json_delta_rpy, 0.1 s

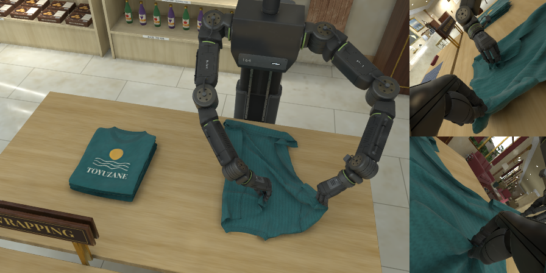R 524 84 845, 10 21 -97, -34 92 16, 0, tips 12 31 105, 19 41 105, 5 41 106, -11 38 102, -23 40 92. L 559 288 931, 0 0 -100, -36 93 0, 0, tips 11 -39 104, 18 -40 105, 3 -42 107, -11 -38 102, -24 -40 92. Base. Camera 1432 15 2055, -69 -13 -71, -20 98 1

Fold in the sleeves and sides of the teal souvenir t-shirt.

{"right": {"position": {"x": 0.4, "y": -2.8, "z": -1.0}, "rotation": {"roll": -0.8, "pitch": -0.1, "yaw": 0.0}}}
